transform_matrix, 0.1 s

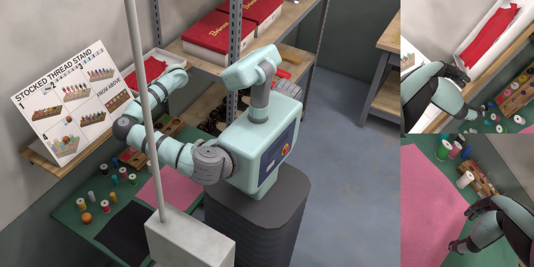R 373 -22 62, -2 0 -100, 100 7 -2, 54, tips 12 6 104, 17 72 105, 3 73 105. L 467 -2 470, 13 1 -99, -99 -4 -13, 53, tips 12 -7 104, 18 -73 105, 3 -72 105. Base. Camera -491 890 1544, 45 -54 -71, -78 -62 -2
right matrix: -0.070 0.997 -0.019 0.373 0.998 0.070 -0.005 -0.022 -0.004 -0.019 -1.000 0.062; gripper: 0.054; thumb: 0.012 0.006 0.104; index: 0.017 0.072 0.105; middle: 0.003 0.073 0.105
left matrix: 0.036 -0.991 0.130 0.467 -0.999 -0.036 0.005 -0.002 0.000 -0.130 -0.991 0.470; gripper: 0.053; thumb: 0.012 -0.007 0.104; index: 0.018 -0.073 0.105; middle: 0.003 -0.072 0.105
base: 0.000 0.000 0.000

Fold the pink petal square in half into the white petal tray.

right matrix: -0.070 0.997 -0.019 0.369 0.998 0.070 -0.003 -0.025 -0.002 -0.019 -1.000 0.040; gripper: 0.053; thumb: 0.013 0.006 0.104
left matrix: 0.036 -0.991 0.130 0.467 -0.999 -0.036 0.005 -0.001 0.000 -0.130 -0.991 0.470; gripper: 0.054; thumb: 0.013 -0.006 0.104; index: 0.018 -0.072 0.105; middle: 0.003 -0.073 0.105
